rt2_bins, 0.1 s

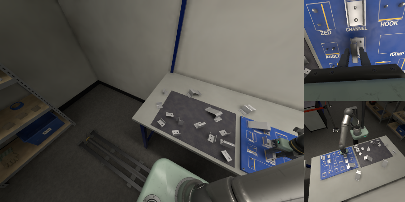R 431 -335 50, 0 0 -100, -1 -100 0, 27. Base. Camera 0 186 660, 56 30 -77, 47 -88 0

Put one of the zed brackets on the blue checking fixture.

0 128 128 137 128 128 128 193 128 128 128
